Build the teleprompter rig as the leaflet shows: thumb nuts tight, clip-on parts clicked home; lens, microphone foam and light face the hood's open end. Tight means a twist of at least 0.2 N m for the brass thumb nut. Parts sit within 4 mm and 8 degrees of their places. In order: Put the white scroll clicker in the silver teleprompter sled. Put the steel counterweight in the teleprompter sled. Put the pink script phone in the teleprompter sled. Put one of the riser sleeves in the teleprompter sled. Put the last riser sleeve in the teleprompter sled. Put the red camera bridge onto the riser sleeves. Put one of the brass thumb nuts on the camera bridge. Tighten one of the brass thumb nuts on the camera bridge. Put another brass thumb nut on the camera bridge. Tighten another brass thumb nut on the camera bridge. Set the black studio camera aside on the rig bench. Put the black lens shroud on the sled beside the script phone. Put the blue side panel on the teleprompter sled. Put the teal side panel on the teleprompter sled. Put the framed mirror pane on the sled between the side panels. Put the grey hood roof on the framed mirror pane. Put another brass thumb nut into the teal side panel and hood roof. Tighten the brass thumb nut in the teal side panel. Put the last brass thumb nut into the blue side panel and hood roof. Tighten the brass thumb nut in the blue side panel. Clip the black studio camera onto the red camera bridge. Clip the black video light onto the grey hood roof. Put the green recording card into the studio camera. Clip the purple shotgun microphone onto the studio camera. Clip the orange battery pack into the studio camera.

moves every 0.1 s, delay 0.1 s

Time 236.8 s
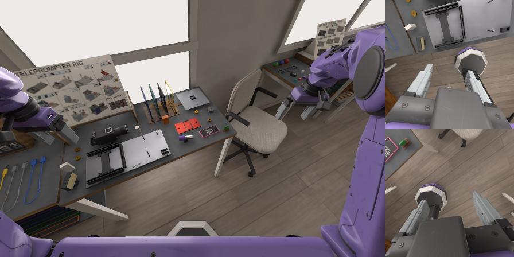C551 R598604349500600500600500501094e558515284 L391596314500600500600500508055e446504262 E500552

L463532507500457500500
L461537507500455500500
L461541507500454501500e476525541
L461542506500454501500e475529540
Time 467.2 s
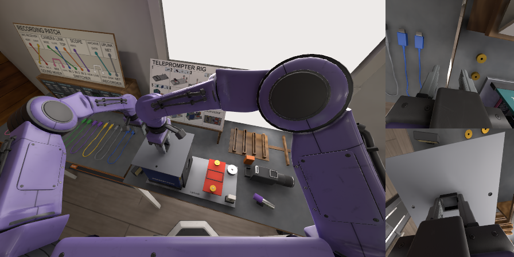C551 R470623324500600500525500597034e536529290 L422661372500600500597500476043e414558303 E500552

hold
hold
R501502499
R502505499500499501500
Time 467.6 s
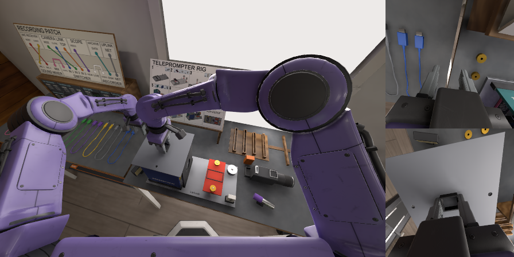C551 R470623325500600500525500597034e536529291 L422661372500600500597500476043e415558303 E500552

R502507499
R501507499
R500506500
R500506500
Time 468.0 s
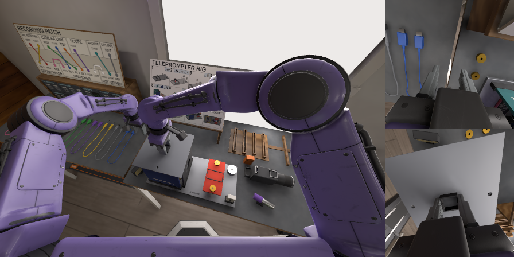C551 R470625324499600500524501597034e536529291 L422661372500600500597500476043e414558303 E500552

hold
hold
hold
hold
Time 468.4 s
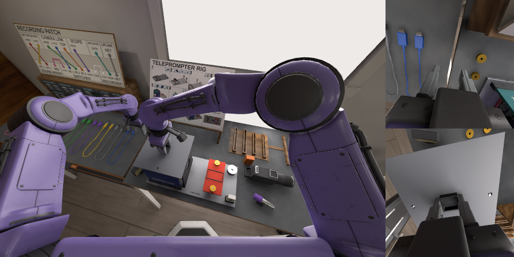C551 R470627324499600500524500597034e536530291 L422661372500600500597500476043e414558303 E500552

R500504499 L507492500
R500508499e501506505 L516484500
R500510499e502509507 L532480500
R500508500e504509508 L545482499
R501504500 L554493499
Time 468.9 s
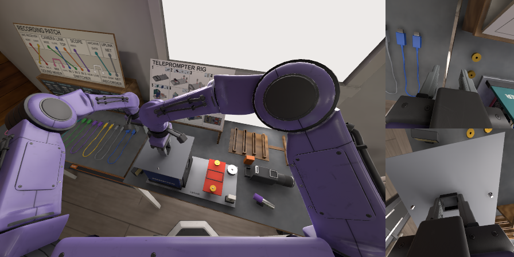C551 R470629324500600500524500597034e536532293 L426657372500600500597500476043e416555303 E500552

R501502500500500500513 L554506499
L540527499
L523543499
L508546500
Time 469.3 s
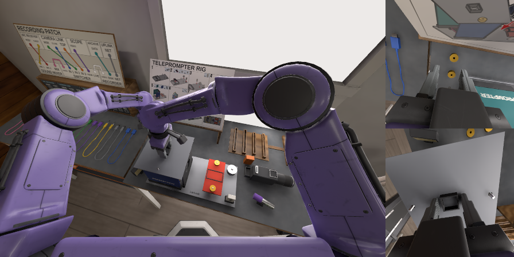C551 R470630324500600500524500597047e536533294 L442658372500600500597500475043e425555306 E500552

R499498500 L502540500
R501487500 L499525500
R506476499
R524470497
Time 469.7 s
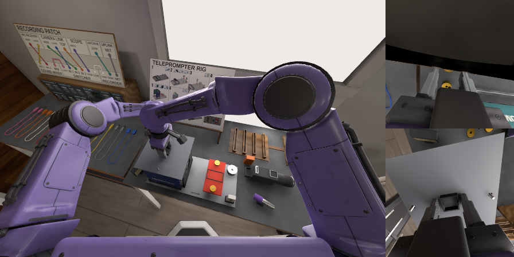C552 R470629324500600500524501597047e537532293 L445671372500600499597500476043e429565307 E500552

R545472495500500500529
R562481494
R571490493e558476490 L501500500
R573500492e558483490
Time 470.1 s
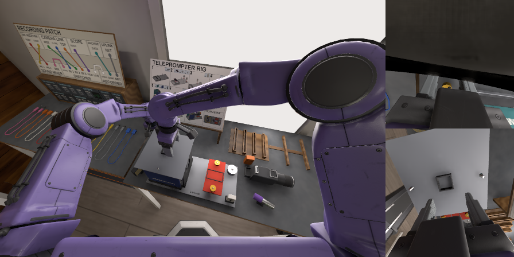C551 R481621324499600500524500597076e547524291 L445672372500600500597500475043e429566308 E500552

R573508492e557488490
R572515491e553493490
R571519492e550496490
R571522492e548500489
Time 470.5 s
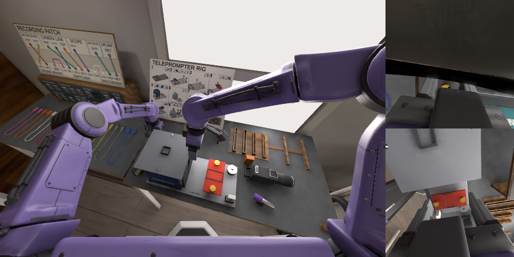C551 R504621321499600500524500597076e565519288 L445672372500600500597500475043e428566308 E500552

R571523492e547502488
R571524492e547504486
R571524491e546506485
R571524491e545509483 L500500500
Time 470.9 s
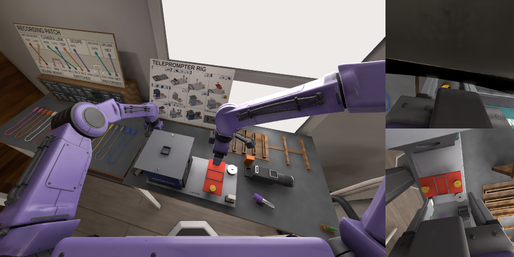C551 R527629319499600500524500597076e581519284 L445672372500600500597500475043e428566308 E500552

R571524492e545510481
R571524492e544513479
R570524492e543515477
R570524492e542516475
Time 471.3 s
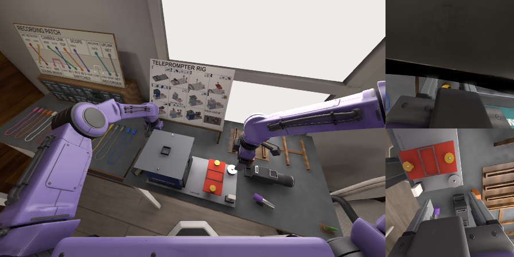C551 R550636317499600500524501597076e597523278 L445672372500600500597500475043e428566308 E500552

R570524492e539518474
R570527492e536520475
R566530493e532522478
R554532494e524521487
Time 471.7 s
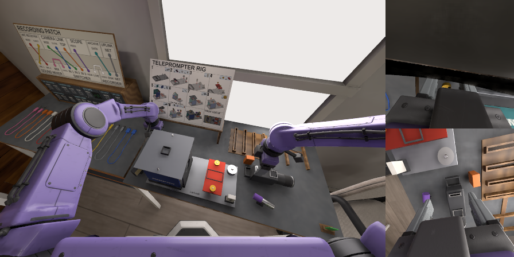C551 R572644315499600500524501597076e610529270 L445672372500600500597500475043e428566308 E500552

R539530495e516518495
R523521497
R511511499
hold
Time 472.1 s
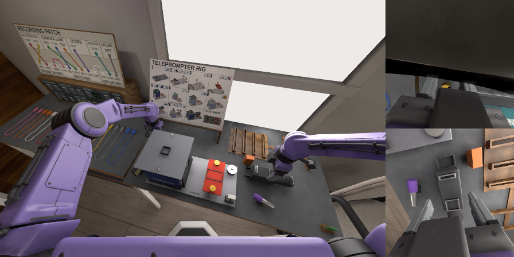C551 R586653314499600499524501597076e617536267 L444672372500600500597500475043e428566308 E500552

hold
hold
L499505500500501500500
L499510500500502500500
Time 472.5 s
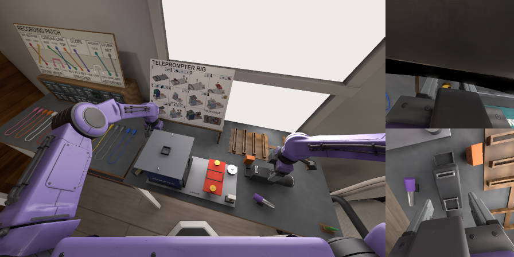C551 R588654314500600499524501597076e617536267 L445672372500600500597500475043e428566308 E500552

L498515500500503500500
L499515500
L499513500
L500509500
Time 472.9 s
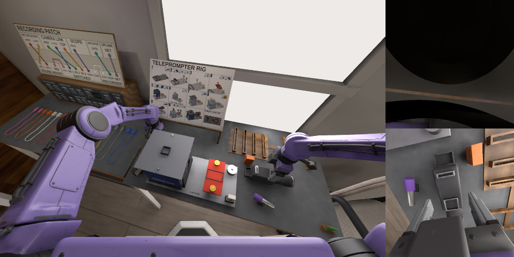C551 R588654314500600499524501597076e617536267 L444676372500600500596500473043e429569308 E500552

L500506500
L500504500
hold
hold
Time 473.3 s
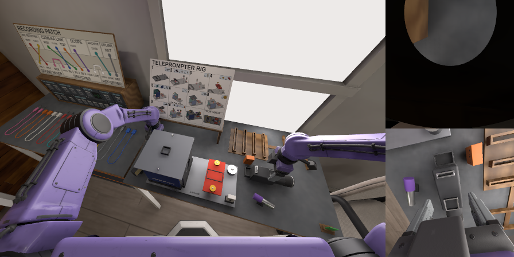C551 R588654314500600499524501597076e617536267 L444678372500600500596500473043e429572308 E500552

hold
L500500500500500500460
L500500500500500500460
L500500500500500500468
hold
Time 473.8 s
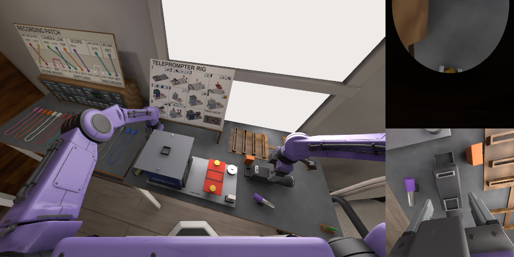C551 R588654314500600499524501597076e617536267 L444678372500600500596500473025e429572308 E500552

L500493500
L499482500
L499465501
L499449500e489460495
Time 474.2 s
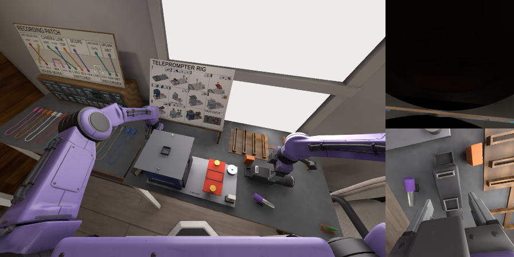C551 R588654314500600499524501597076e617536267 L444676372500600500596500473025e429570308 E500552

L502437498500499500500e488452492
L505431495500497500500
L509431491499493500500
L514432487499489500500
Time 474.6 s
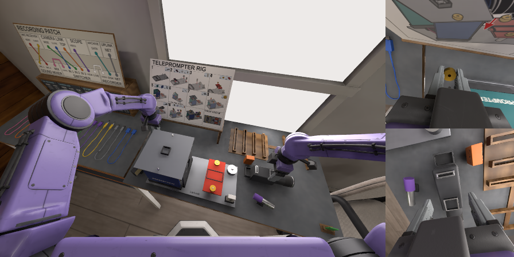C551 R588654314500600499524501597076e617536267 L445656372500600501597500475025e426556306 E500552

L517434484499486500500
L520435481499484500500
L522438479499482500500
L524443477499481500500
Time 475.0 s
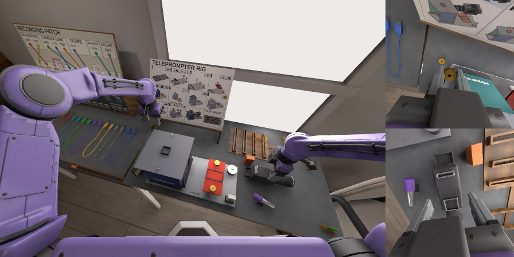C551 R588654314500600499524501597076e617536267 L450635367500600501599500490025e426538300 E500552

L526453476499479500500
L528467474499478500500e516471480
L530480473499477500500e518476483
L531489472499476500500e520480484
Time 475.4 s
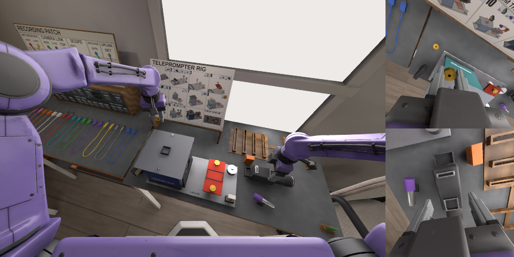C551 R588654314500600499524501597076e617536267 L459620359500600501599500513025e431525292 E500552

L531494473499476500500
L530498472499476500500
L527504475500478500500
L521510480500483500500
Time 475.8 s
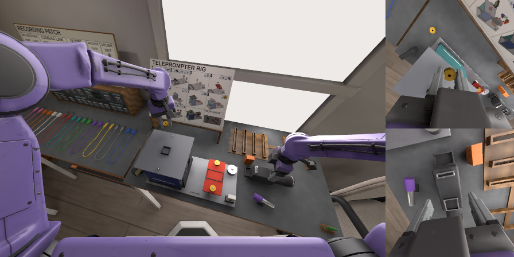C551 R588654314500600499524501597076e617536267 L469619351500600500592500539025e438519287 E500552

L514513487500489500500
R500500500
hold
L500501500500499500500
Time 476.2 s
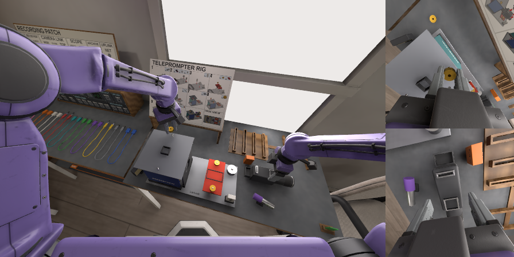C551 R588654314500600499524501597076e617536267 L474622347500600500587500550025e444518285 E500552

hold
hold
L500500499
L501502498
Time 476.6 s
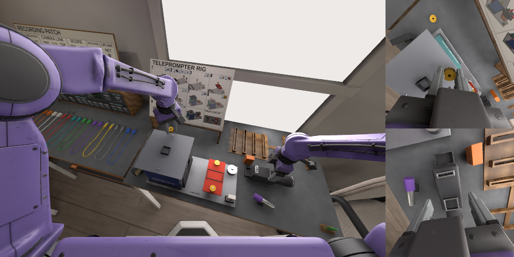C551 R588654314500600499524501597076e617536267 L474622347500600500586500551025e444518285 E500552

L501504497500499499500
L502505496
L502506496
L502506496500499500500
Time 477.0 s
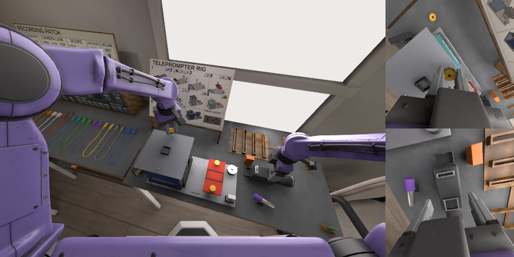C551 R588654314500600499524501597076e617536267 L474623346500600500586500551025e444518285 E500552

L502506497500499500500
L502506498
L501507499
L500507499
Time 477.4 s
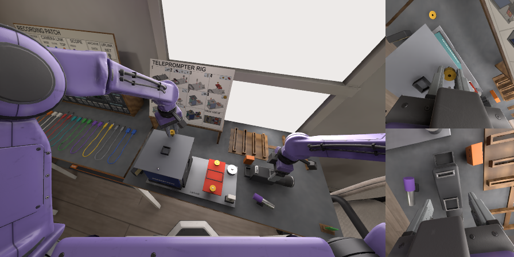C551 R588654314500600499524501597076e617536267 L475625345500600500585500552025e445519286 E500552

L499507500
L500507500
L500506500
hold
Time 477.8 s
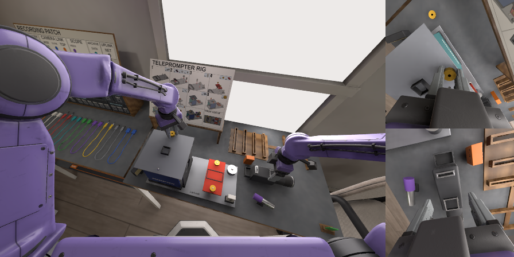C551 R588654314500600499524501597076e617536267 L475628345500600500585500552025e446520286 E500552

hold
L500502500500503500500
L500502500500522500500
L500502500500544500500
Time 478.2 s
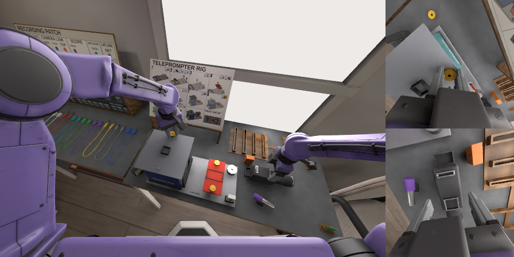C551 R588654314500600500524501597076e617536268 L475628345500600500586500551025e446520287 E500552

L500502500500562499500e469509511
L500502500500570499500
L500502500500573500500
L500502500500574500500e466517512
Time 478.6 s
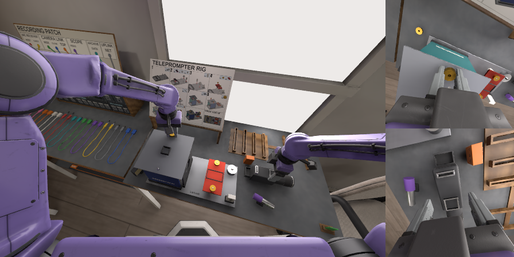C551 R588654314500600500524501597076e617536267 L475628345500600500599500488024e438522289 E500552

R500500500 L500502500500574500500
L500502500500574500500
L500502500500573500500
L500501500500573500500e471523510
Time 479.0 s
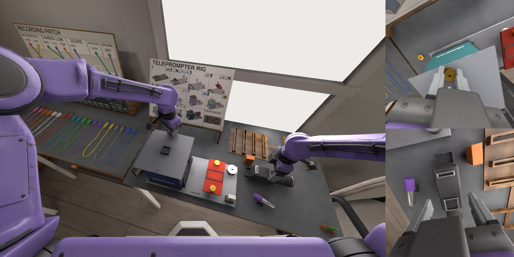C551 R588654314500600500524501597076e617536267 L475628345500600500559500420024e428527293 E500552

L501501500500573500500
L501501500500574500500
L501501500500574499500
L501501500500574499500e478526507
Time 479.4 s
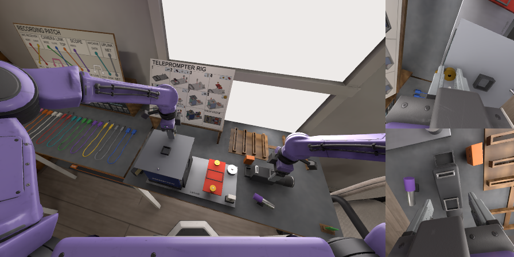C551 R588654314500600499524501597076e617536267 L475628345500600500472500404024e418536296 E500552

L501501500500574499500
L501501500500574499500
L501501500500574499500e483526505
L501501499500573499500
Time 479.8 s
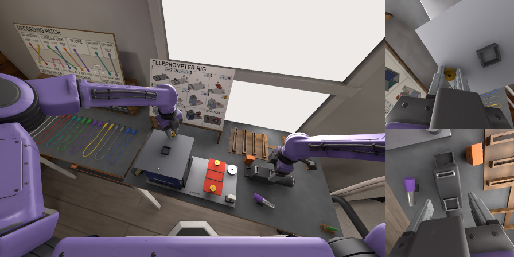C551 R588654314500600499524501597076e617536267 L475628345500600500416500446024e414541297 E500552

L501501499500573499500
L500501499500570499500e487523503
L500501500500551499500
L500501500500529499500
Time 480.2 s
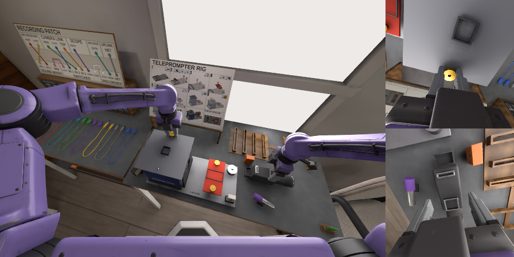C551 R588654314500600499524501597076e617536267 L475628345500600500402500521024e409549299 E500552

hold
hold
hold
hold
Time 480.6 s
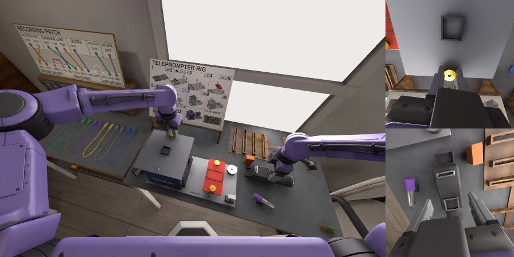C551 R588654314500600500524501597076e617536267 L475628345500600500407500537024e408551299 E500552

L500501500500501500513
hold
hold
L500500500500500499500
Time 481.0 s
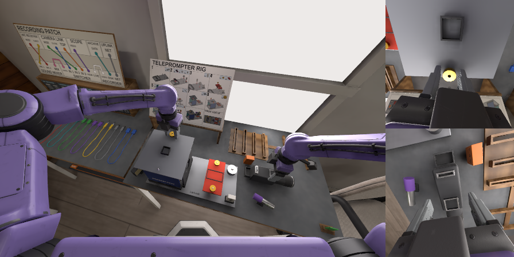C551 R588654314500600499524501597076e617536267 L475629345500600500407500538037e408551299 E500552

L500500499500487499500
L500500499500465500500
L500500500500444500500e508484498
L500499500500432500500
L500499500500427500500
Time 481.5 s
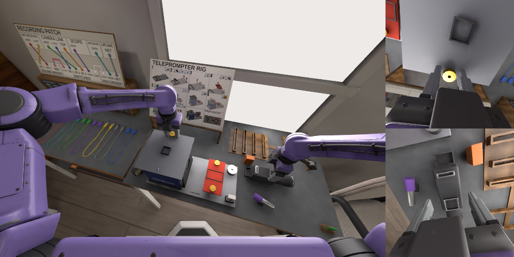C551 R588654314500600499524501597076e617536267 L475629345500600500400500500037e410547298 E500552

L500499500499426500500e514477496
L500500500499425500500
L500500500499426500500e516478495
L500500500500426500500
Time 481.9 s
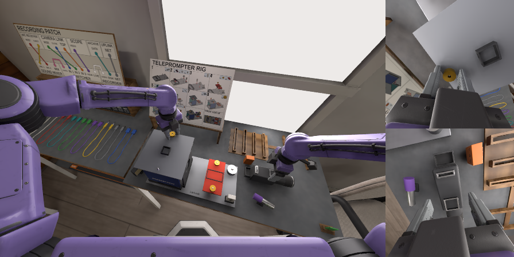C551 R588654314500600499524501597076e617536267 L475629345501600500425500434037e413541297 E500552

L499499500500426501500e520477494
L499499500500425501500
L500500500499425500500
L500500500500425500500
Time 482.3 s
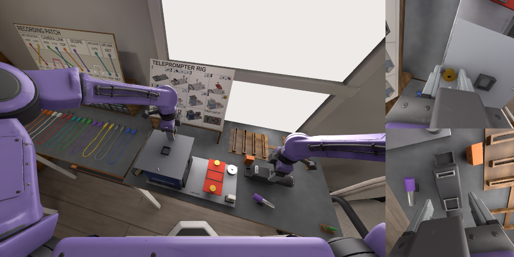C551 R588655314500600499524501597076e617536267 L475629345500600500499500400037e420534296 E500552

L500500500500426500500e527480491
L500499500500426500500
L500499500500426500500
L499500500499426500500
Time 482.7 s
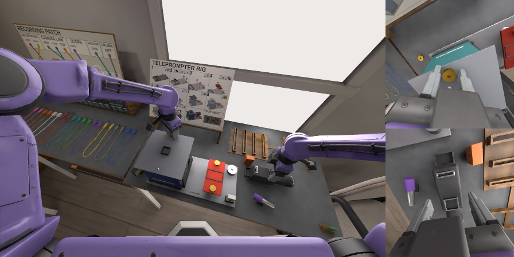C551 R588655314500600499524501597076e617536267 L475629345500600500573500432037e429527293 E500552

L499500500499426500500e531487489
L499500501500425500500
L500500501500425500500
L500500500500426500500
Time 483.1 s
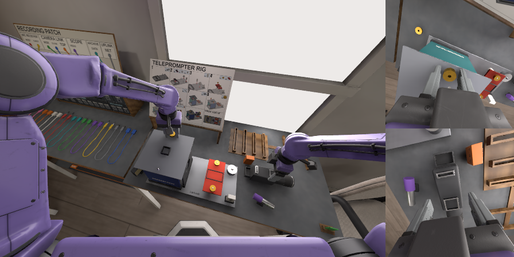C551 R588654314500600499524501597076e617536267 L475629345500600500600500509037e439522289 E500552

L500500500500426500500e531494489
L500499500500439500500
L500500500500460500500
hold
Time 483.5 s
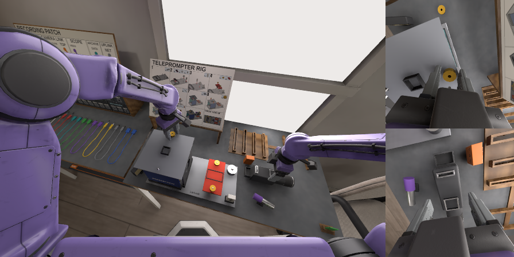C551 R588654314500600499524501597076e617536267 L475629345500600500562500578037e450520286 E500552

L499500500
L499500500500499500463
hold
hold
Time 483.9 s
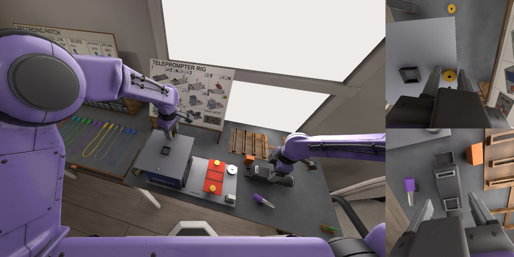C551 R588654314500600499524501597076e617536267 L475629345501600500548500588037e452519285 E500552

hold
L500500500500513500500
L500500500500535500500
L500500500500556500500
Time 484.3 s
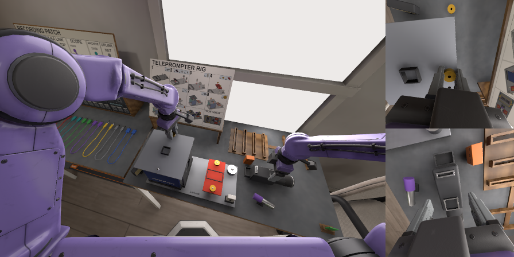C551 R588654314500600499524501597076e617536267 L475629345500600500550500586025e451519285 E500552

L500500500500568500500
L500500500500573500500
L500500499500574500500e464510512
L500500499500574500500
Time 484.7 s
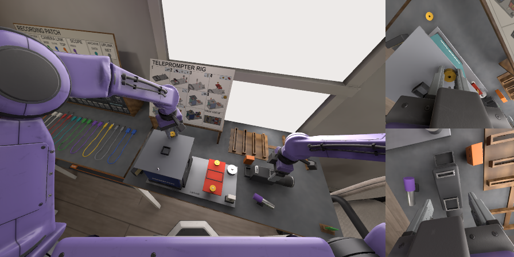C551 R588654314500600499524501597076e617536267 L475629345500600500597500526025e441521289 E500552

L500500500500574499500
L500499500500574499500
L500499500500574499500
L500499500500574500500e468520511
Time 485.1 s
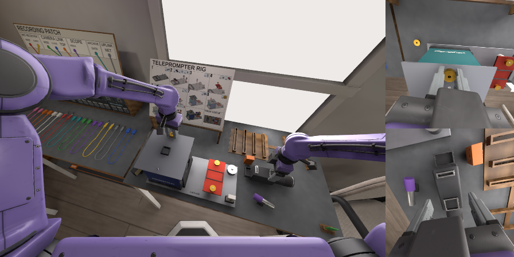C551 R588654314500600499524501597076e617536267 L475629345500600500589500455024e432525292 E500552

L500499500500574500500
L500499500500575499500
L500499500500575499500
L500499500500575499500e475525507
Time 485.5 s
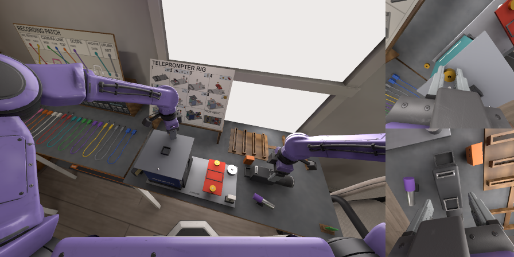C551 R588655313500600499524501597076e617536267 L475629345500600500527500404024e423532295 E500552

L500499500501574500500
L500499500501574500500
L500499500501574499500e481524505
L501499500500574499500
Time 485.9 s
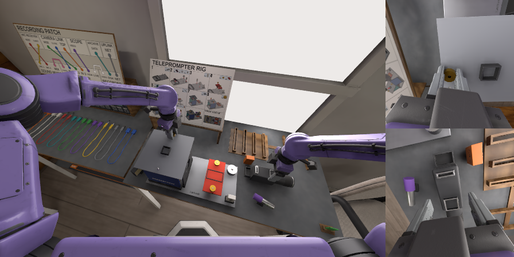C551 R588654314500600499524501597076e617536267 L475629345500600500447500415024e415539297 E500552

L501499500500574499500e484526505
L501499500500574499500
L500499500501575499500
L500499500501562499500e489520502
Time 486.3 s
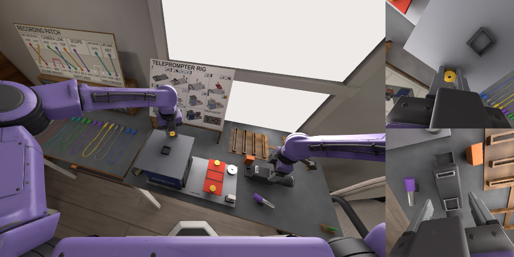C551 R588654314500600499524501597076e617536267 L475629345500600500402500482024e411547299 E500552

L500499499501540499500
hold
hold
hold
